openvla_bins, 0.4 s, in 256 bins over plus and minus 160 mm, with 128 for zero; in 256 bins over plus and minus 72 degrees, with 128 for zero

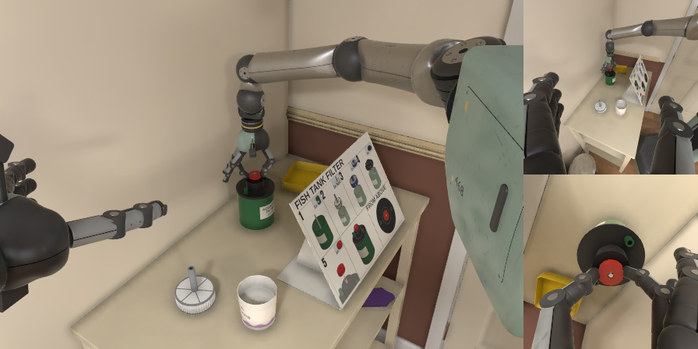R -21 -5 1340, 3 84 54, -100 7 -5, 27, tips 0 -23 145, 23 85 142, 0 21 146, -23 85 143. L -185 26 483, 21 -27 94, 97 16 -17, 126, tips 0 76 145, 23 -74 147, 0 -74 147, -23 -74 147. Base. Camera 1713, -3 -84 -54

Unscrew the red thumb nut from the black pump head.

128 128 128 125 57 82 24 128 128 128 128 126 128 128 128 128 128 128 128 128 128 128 128 128 128 255 128 128 128 128 128 128 128 128 128 128 128 128 128 128 128
